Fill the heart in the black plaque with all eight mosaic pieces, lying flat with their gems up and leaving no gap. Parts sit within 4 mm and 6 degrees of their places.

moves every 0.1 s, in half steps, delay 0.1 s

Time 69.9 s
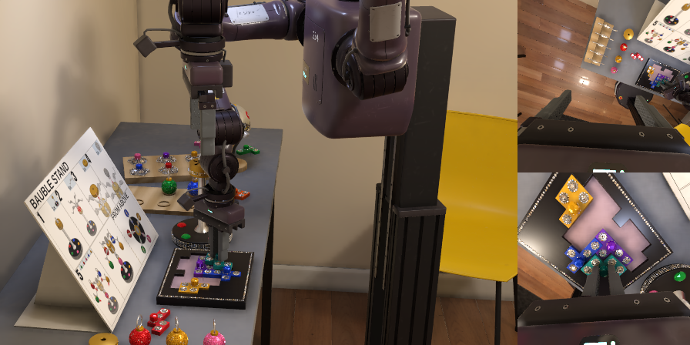C522 R486717664500600500428500569014e470604722 L484614566500600500480500598110e554546595

R502508504
R501504502
R501504502
R501504502
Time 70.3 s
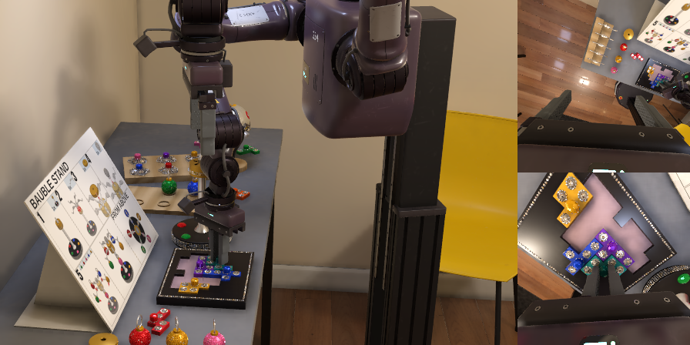C522 R487718664500600500428500569014e470606722 L484614566500600500480500598110e554546595

hold
hold
R501500502498500501512
hold
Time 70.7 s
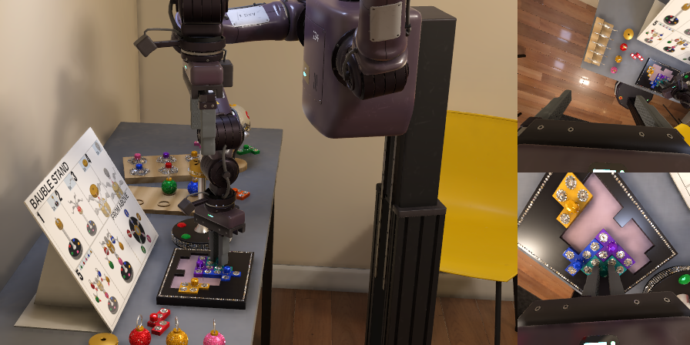C522 R487719664500600500428500569014e470606722 L484614566500600500480500598110e554546595

hold
hold
R502500504
hold
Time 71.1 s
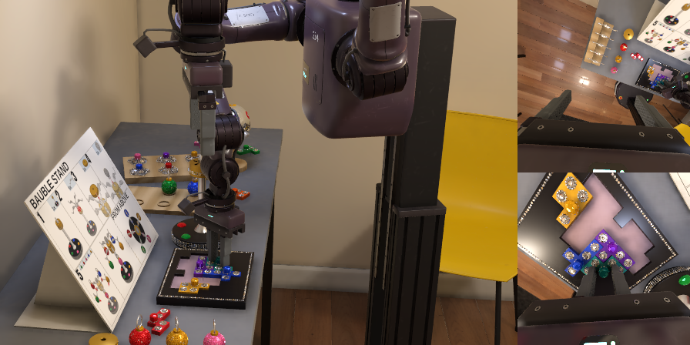C522 R486719664500600500428500569026e470606722 L484614566500600500480500598110e554546595

hold
hold
R501474502
R500444504
R493410514
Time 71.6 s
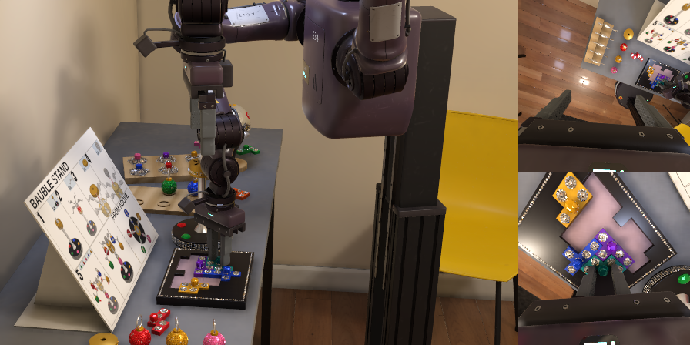C522 R486713664500600500428500569026e469602724 L484614566500600500480500598110e554546595

R482390528
R466392548502504499500
R453404567502506499500
R440424581500506500500
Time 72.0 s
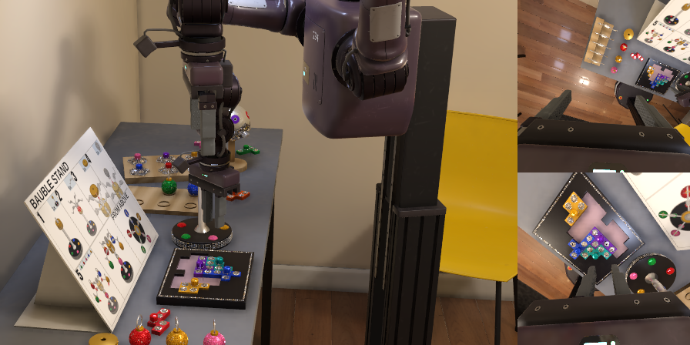C522 R481692671500600500429500571026e466587739 L484614566500600500480500598110e554546595

R429446592500506500500
R426466600502506499500e505474601
R423480604502506499500e512480591
R423490604500506500500e517488587
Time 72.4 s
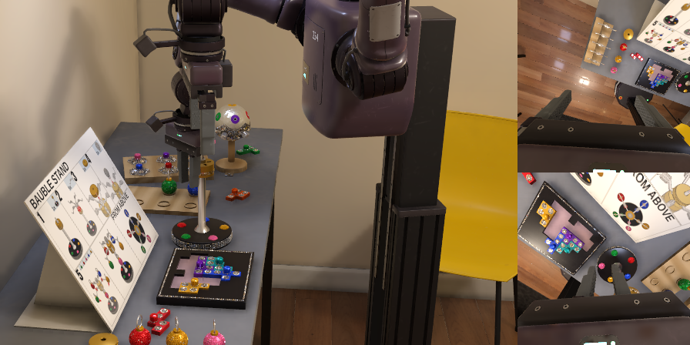C522 R464682692500600500433500574026e468580762 L484614566500600500480500598110e554546595

R423496604500506500500
R424502606500508500500
R429508606500508500500
R433510611501506502500
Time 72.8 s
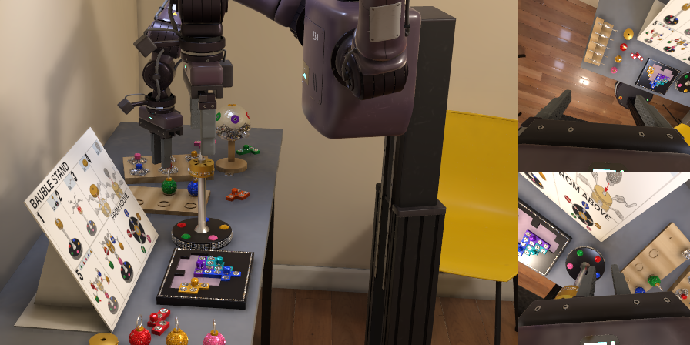C522 R447682715500600499437500577026e472581780 L484614566500600500480500598110e554546595

R441512614501506502500e522522560
R450512619502506499500e524526559
R458514623502506499500e527524556
R469516623501508502500e533532560
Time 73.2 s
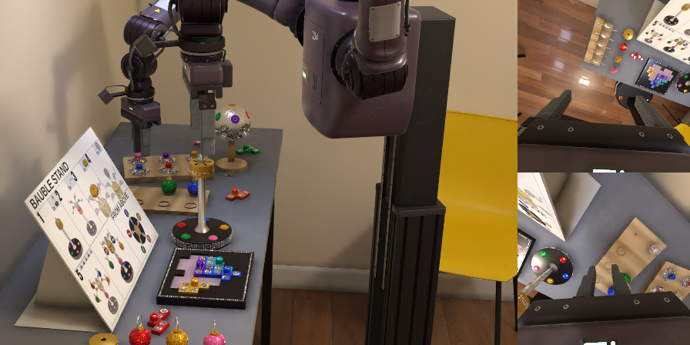C522 R434685740500600500440500580026e479586795 L484614566500600500480500598110e554546594

R479518625501508502500
R489520628500506500500
R499520627500506500500
R513520628501508502500e551532552
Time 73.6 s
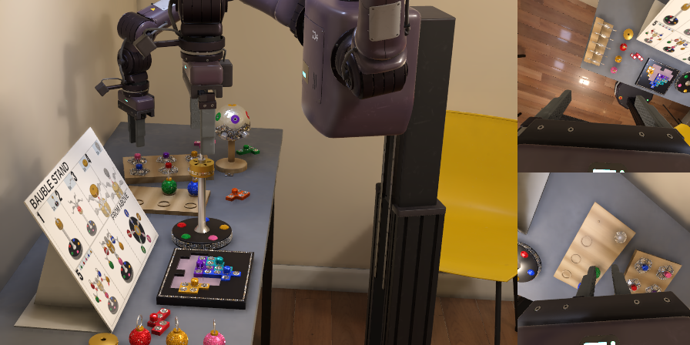C522 R430689769500600500445501583026e489592808 L484614566500600500480500598110e554546594

R521520626501508502500
R530522622500506500500
R537522619502506499500
R547522617502506499500
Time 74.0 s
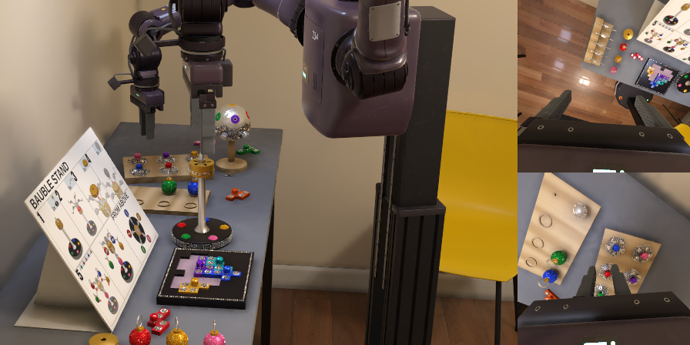C522 R436695800500600500450500586026e502599818 L484614566500600500480500598110e554546595

R551522615501506502500
R555524615501508502500
R556524613502508499500
R556526613502506499500
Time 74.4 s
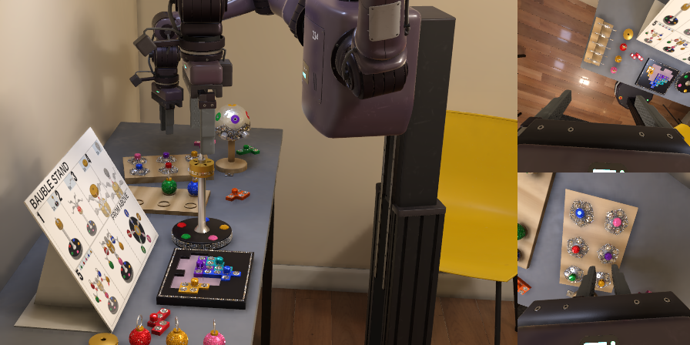C522 R446700823500600500454500589026e516605825 L484614566500600500480500598110e554546595

R554528612500506500500
R556530611500506500500
R554532607503506501500
R550536598503504501500
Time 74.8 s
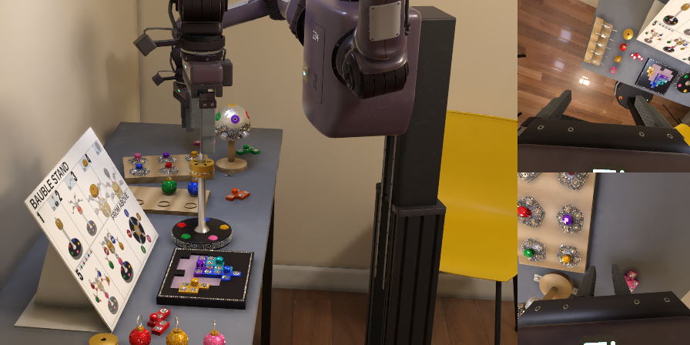C522 R458707848500600499458501591026e522607826 L484614566500600500480500598110e554546595

R542538584
R525536552
R512528523
R506514504
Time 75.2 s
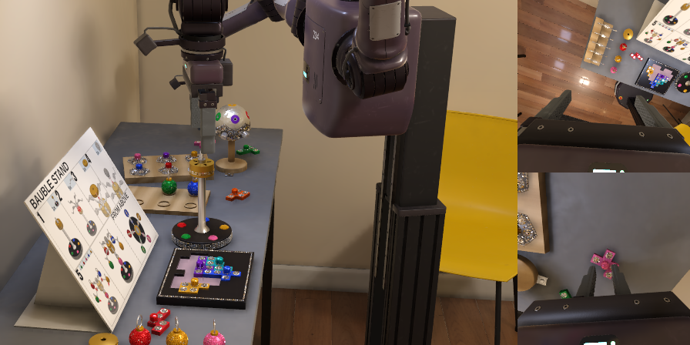C522 R465716864500600500459500591026e516607825 L484614566500600500480500598110e554546595

R504502498
hold
R504498498500502500500
hold
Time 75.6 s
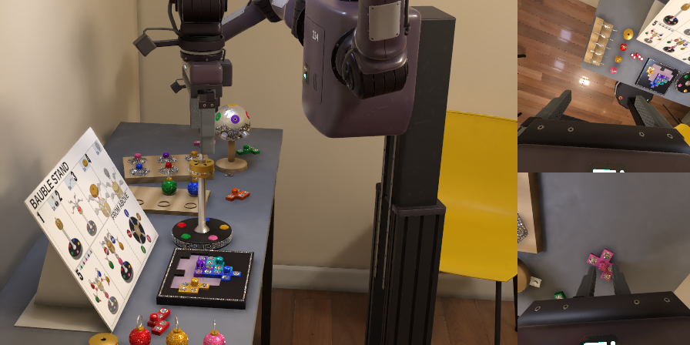C522 R465717864500600500459500591026e516607824 L484614566500600500480500598110e554546595

hold
hold
hold
R503496497
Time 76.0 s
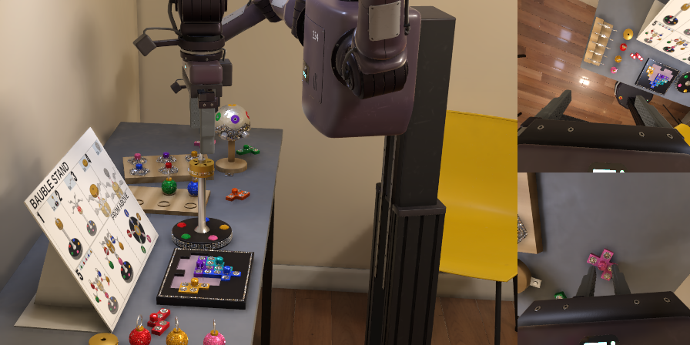C522 R465717864500600500460500591026e516607824 L484614566500600500480500598110e554546595

R504496494
hold
hold
R499508498
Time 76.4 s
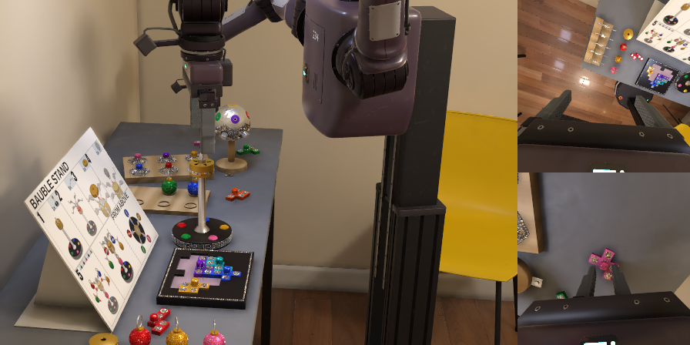C522 R466717864500600500460500592026e517607825 L484614566500600500480500598110e554546595

R498518496
R501520497
R501516497
R504508498
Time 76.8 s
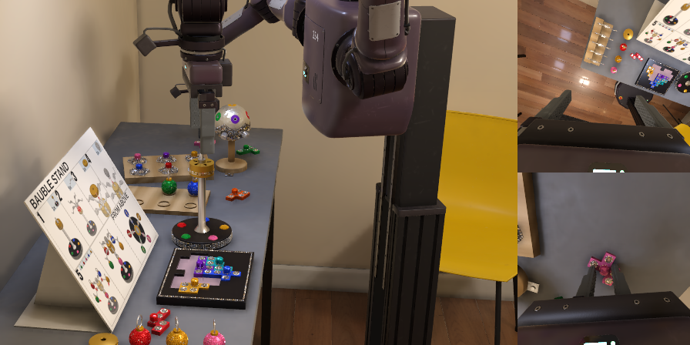C522 R465721863500600500460500592026e513608824 L484614566500600500480500598110e554546595

hold
hold
hold
R502496499500500500474
hold
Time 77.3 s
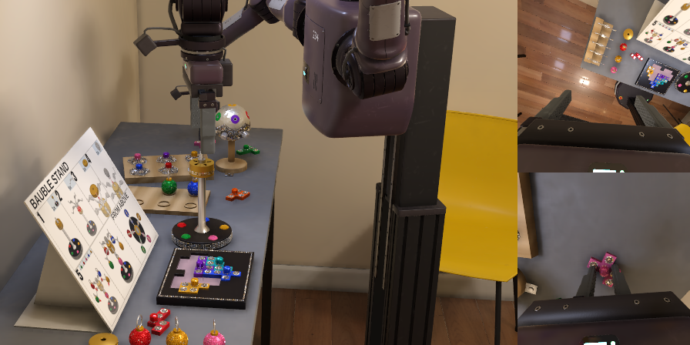C522 R465722863500600500460500592026e513608824 L484614566500600500480500598110e554546595

hold
hold
hold
hold
hold
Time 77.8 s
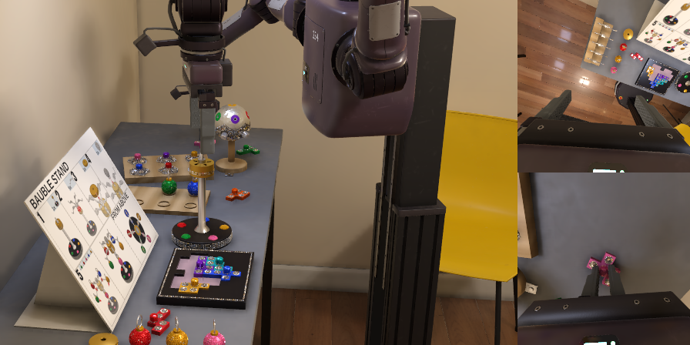C522 R465722863500600500460500592015e513608823 L484614566500600500480500598110e554546595

hold
R501474497
R498448490
R480432461
R461428426
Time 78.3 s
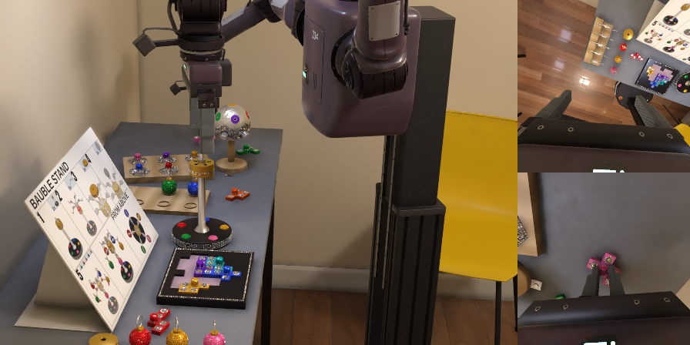C522 R464714862500600500460500592015e520607825 L484614566500600500480500598110e554546595

R446438403
R440454395
R437464392
R437470392
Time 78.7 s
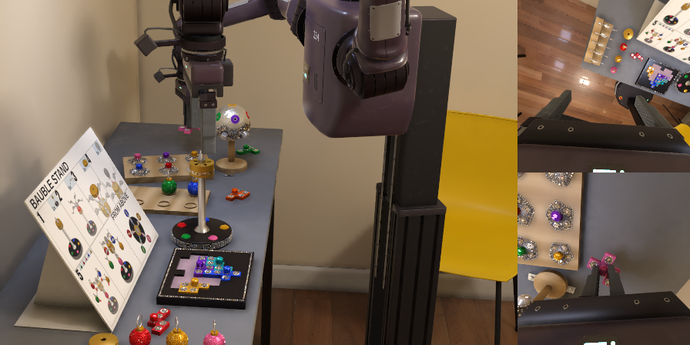C522 R452702841500600500460500591015e518605825 L484614566500600500480500598110e554546595

R439472391500498500500
R439474391e442494478 Le494500501
R440476389e435494472
R442478388
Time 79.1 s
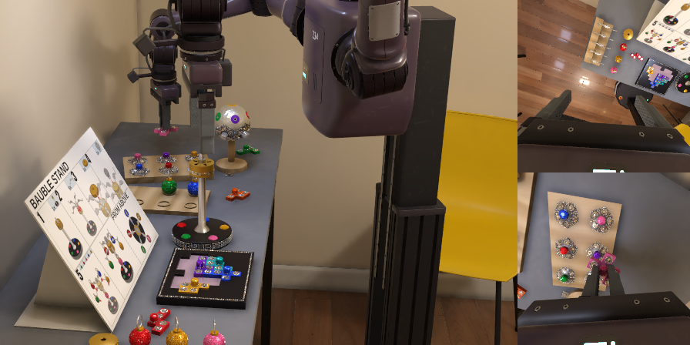C522 R436696813500600501459500591015e505603820 L484614566500600500480500598110e554547595

R442474388498498501500
R452478386
R459478383
R467476377e436476443
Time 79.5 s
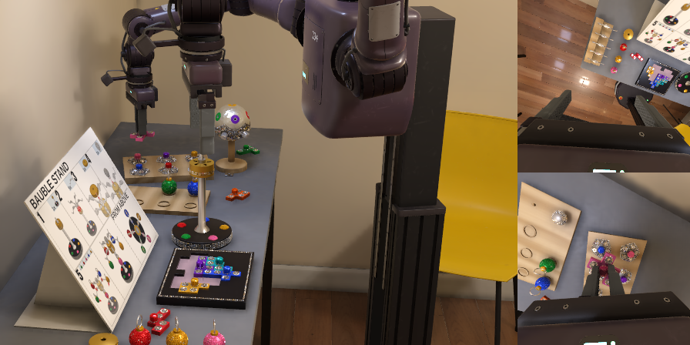C522 R425692791500600500458500591015e491601811 L484614566500600500480500598110e554547595

R479476378500498500500e443474444
R487474377e449478444
R501480375e455472443
R511478377e459474442
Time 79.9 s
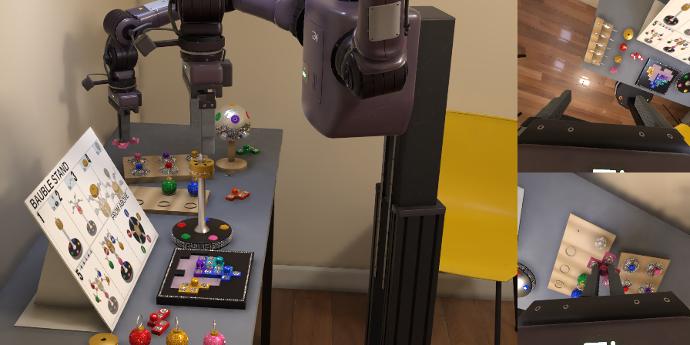C522 R420687760500600500457500590015e480595799 L484614566500600500480500598110e554547595

R525478378498498501500e466468443
R536480379e470470443
R547480383
R555482386e473482440
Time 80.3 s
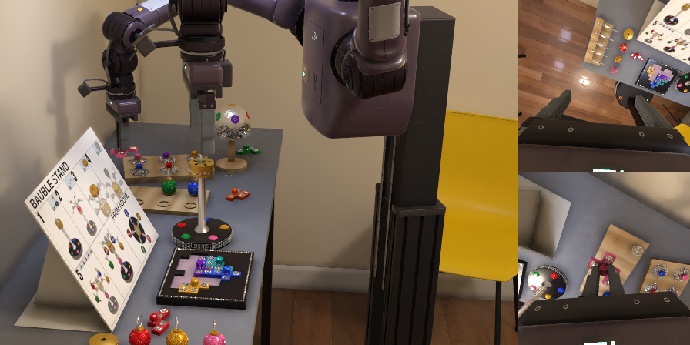C522 R426683736500600500457500590015e473589787 L484614566500600500480500598110e554547595

R562484394500498500500e477476438
R570484397e480484439
R575488399e481494436
R578494400e483488427
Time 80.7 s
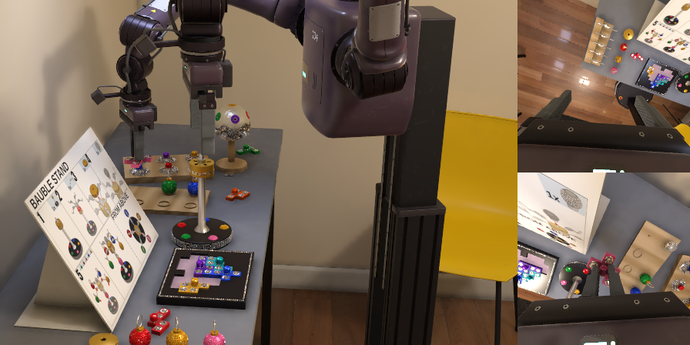C522 R443679708499600500456499590015e469585773 L484614566500600500480500598110e554546595

R578502400e486484419
R576510401499498498500e486498410
R573526404e487518412
R571544409e491534406
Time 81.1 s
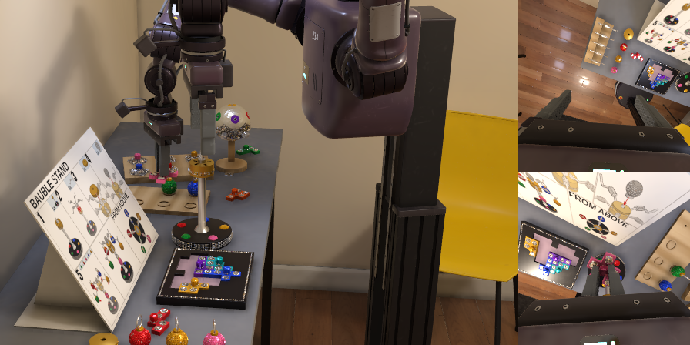C522 R458681688500600501455499589015e466585754 L484614566500600500480500598110e554546595

R562566422e495546410
R550584436
R536596458
R521594478e501570462
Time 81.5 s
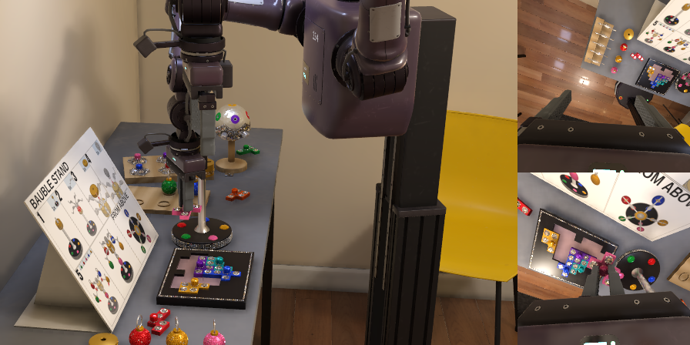C522 R471700671500600501455499589015e465597736 L484614565500600500480500598110e554546595

R509572491e501558478
R503542501
R500518504
hold
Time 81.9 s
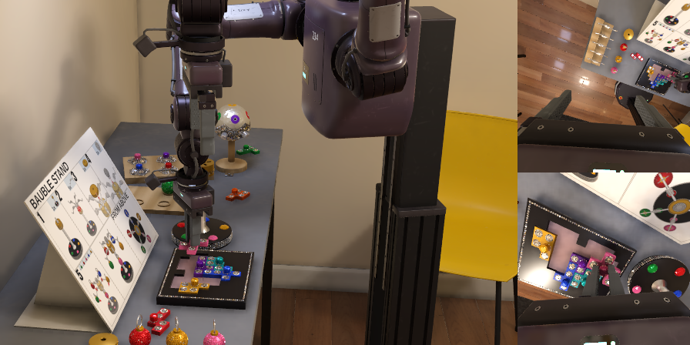C522 R472711669500600500455500589015e466605733 L484614566500600500480500598110e554546595

hold
hold
hold
hold
R502500504
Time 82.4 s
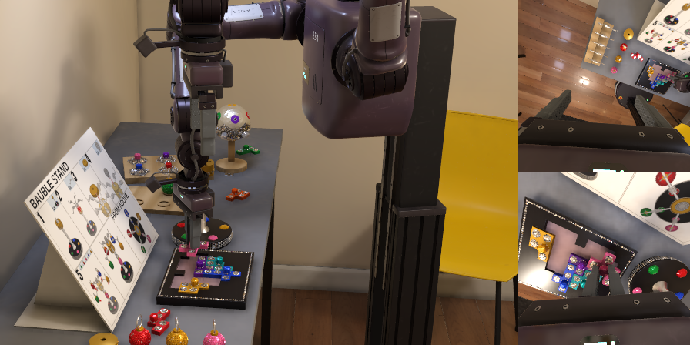C522 R472711669500600500455500589015e466605734 L484614566500600500480500598110e554546595

R501500506
hold
hold
hold
R502502504
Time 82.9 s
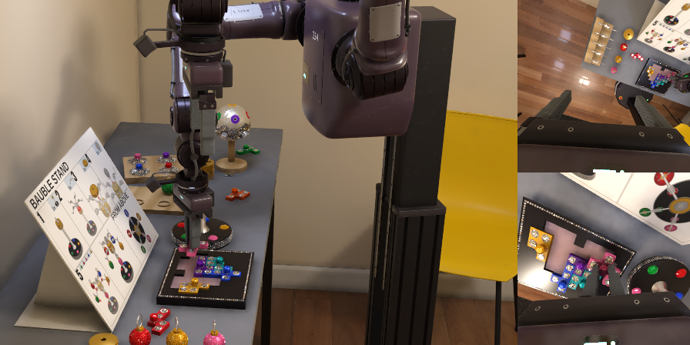C522 R472712670500600500455500589015e466605734 L484614566500600500480500598110e554546595

R503506503501498502500
R503510501
R503510501
R501510502
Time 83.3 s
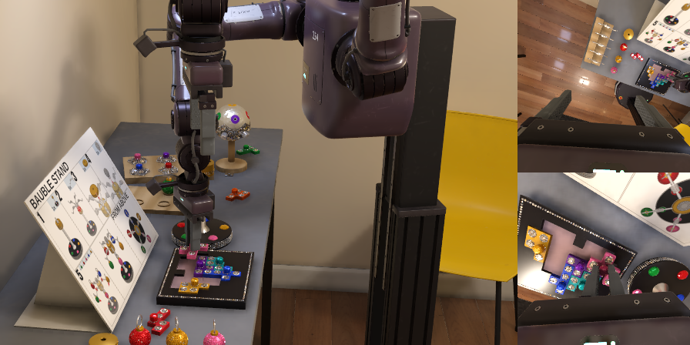C522 R472714670500600501454499589015e466606733 L484614566500600500480500598110e554546595

R501510502498500501500
R502508504
R502508504
R503510501
